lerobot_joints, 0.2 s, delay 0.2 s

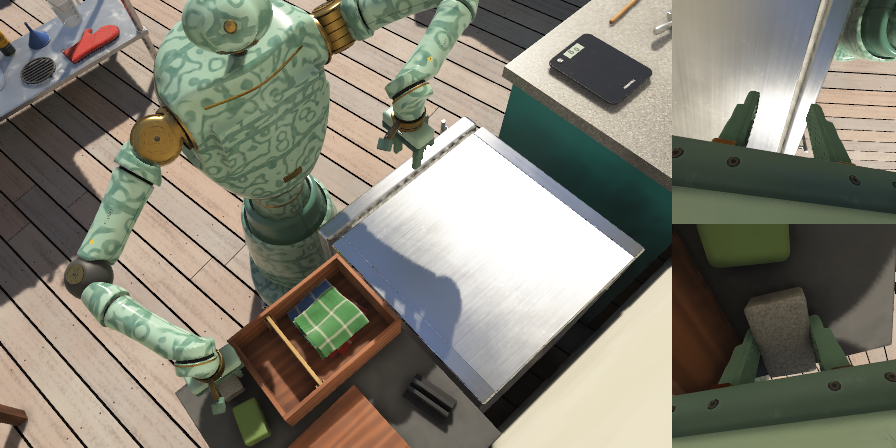R joints 58 65 -55 92 108 -106 61, 476 -432 20, 0 0 -100, -8 -100 0, 49. L joints 133 44 -114 123 140 -94 10, 397 179 212, 0 0 -100, -100 -1 0, 50. Torso joints 306. Base. Camera 901 -306 1177, -43 23 -87, 62 77 -10
{"right_j1.pos": 58.1, "right_j2.pos": 65.4, "right_j3.pos": -55.5, "right_j4.pos": 92.4, "right_j5.pos": 107.9, "right_j6.pos": -106.1, "right_j7.pos": 60.8, "right_grip.pos": 45, "left_j1.pos": 133.5, "left_j2.pos": 44.2, "left_j3.pos": -113.7, "left_j4.pos": 122.6, "left_j5.pos": 140.2, "left_j6.pos": -94.5, "left_j7.pos": 10.1, "left_grip.pos": 46, "t1.pos": 305.6, "forward.pos": 0.0, "left.pos": 0.0, "turn_left.pos": 0.0}

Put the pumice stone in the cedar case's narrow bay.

{"right_j1.pos": 62.7, "right_j2.pos": 67.4, "right_j3.pos": -55.1, "right_j4.pos": 94.6, "right_j5.pos": 114.0, "right_j6.pos": -112.4, "right_j7.pos": 63.9, "right_grip.pos": 42, "left_j1.pos": 133.5, "left_j2.pos": 44.2, "left_j3.pos": -113.7, "left_j4.pos": 122.6, "left_j5.pos": 140.2, "left_j6.pos": -94.5, "left_j7.pos": 10.1, "left_grip.pos": 46, "t1.pos": 305.7, "forward.pos": 0.0, "left.pos": 0.0, "turn_left.pos": 0.0}
